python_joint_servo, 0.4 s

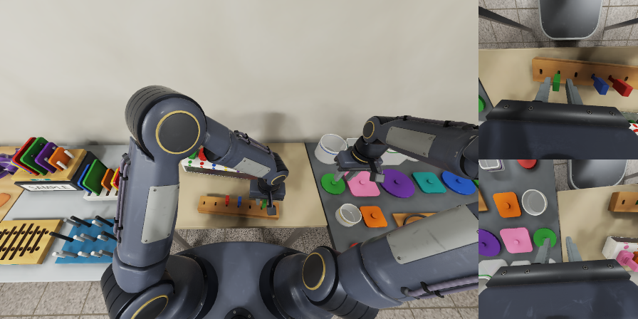R joints 20 9 1 113 -24 54 -6, 363 -360 197, 0 0 -100, 0 100 0, 30. L joints -44 51 5 106 -26 42 64, 317 -95 102, 0 0 -100, 11 99 0, 30. Torso joints 524. Base. Camera 45 -3 748, 58 -1 -81, -1 -100 0
right.servo_j([0.350, 0.152, 0.019, 1.964, -0.415, 0.947, -0.101])
right.gripper.move(0.030)
left.servo_j([-0.775, 0.889, 0.089, 1.847, -0.457, 0.731, 1.125])
left.gripper.move(0.030)
torso.move(0.524)
base.move(0.000, 0.000, 0.000)

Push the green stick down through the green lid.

left.servo_j([-0.774, 0.888, 0.090, 1.845, -0.456, 0.734, 1.124])
left.gripper.move(0.000)
